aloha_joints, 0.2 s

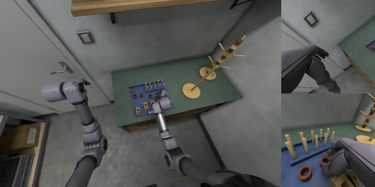R joints 4 -8 86 -26 -48 68, 553 -245 37, 37 29 -88, 64 -77 1, 27, tips 15 24 125, 22 67 126, 5 65 125, -11 40 66, -27 37 59. L joints 30 -1 110 -1 -103 0, 564 264 287, 0 0 -100, -100 0 0, 96, tips 15 12 123, 26 -105 124, 5 -106 125, -16 -106 122, -40 -102 103. Torso joints 576. Base. Camera 221 -13 818, 43 -9 -90, -21 -98 0
[0.523, -0.024, 1.920, -0.024, -1.798, -0.008, 1.00, 0.015, 0.012, 0.123, 0.026, -0.105, 0.124, 0.005, -0.106, 0.125, -0.016, -0.106, 0.122, -0.040, -0.102, 0.103, 0.073, -0.133, 1.501, -0.460, -0.833, 1.180, 0.29, 0.015, 0.024, 0.125, 0.022, 0.067, 0.126, 0.005, 0.065, 0.125, -0.011, 0.040, 0.066, -0.027, 0.037, 0.059, 0.576, 0.000, 0.000, 0.000]

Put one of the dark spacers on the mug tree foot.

[0.523, -0.023, 1.920, -0.024, -1.798, -0.008, 1.00, 0.015, 0.012, 0.123, 0.026, -0.105, 0.124, 0.005, -0.106, 0.125, -0.016, -0.106, 0.122, -0.040, -0.102, 0.103, 0.073, -0.133, 1.504, -0.459, -0.837, 1.178, 0.28, 0.015, 0.023, 0.125, 0.022, 0.067, 0.126, 0.005, 0.060, 0.125, -0.011, 0.040, 0.066, -0.027, 0.037, 0.059, 0.576, 0.000, 0.000, 0.000]
